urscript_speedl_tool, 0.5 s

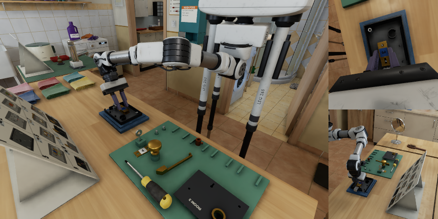R -196 386 660, 34 87 -35, -73 0 -69, 27. Base. Camera 435, 0 52 85, 100 1 0

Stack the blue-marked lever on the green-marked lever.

speedl(in_tool([-0.004, -0.001, 0.009, 0.00, 0.00, 0.00]), a=5)
rq_move(255)
set_base([0.000, 0.000, 0.000])
